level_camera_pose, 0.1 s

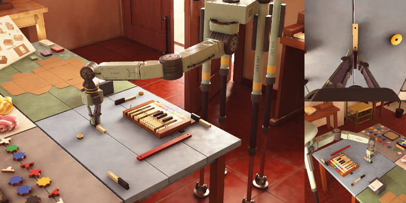R -296 965 1752, 0 100 0, -79 0 -62, 10. Base. Camera 999, -1 45 89, 100 3 0
R426741688500600500421500438010 B500500500

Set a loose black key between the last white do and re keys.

R426739688500600500421500438000
